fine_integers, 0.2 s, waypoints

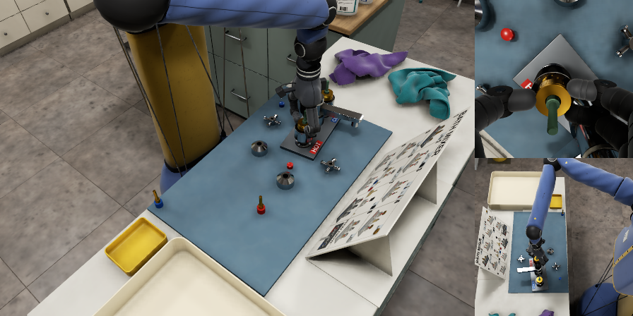R 643 -32 91, 0 0 -100, -88 48 0, 30, tips 0 -30 159, 15 23 160, -15 23 160. Camera 1189 -670 885, -54 39 -74, 64 76 -7
64260,-3208,9056,16060,-26981,45,2984,0,-2964,15859,1517,2264,16020,-1517,2276,15992

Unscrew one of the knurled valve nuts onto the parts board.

64273,-3217,9042,16232,-26875,32,1484,0,-2469,15762,1517,1893,15858,-1517,1877,15900
